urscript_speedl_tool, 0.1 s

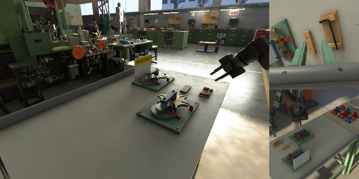R 434 261 702, -36 76 55, 46 65 -60, 30. Base. Camera 376, 0 43 90, 100 1 0

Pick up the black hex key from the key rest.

speedl(in_tool([0.042, 0.067, 0.058, -0.22, -0.43, -0.53]), a=5)
rq_move(186)
set_base([0.000, 0.000, 0.00])
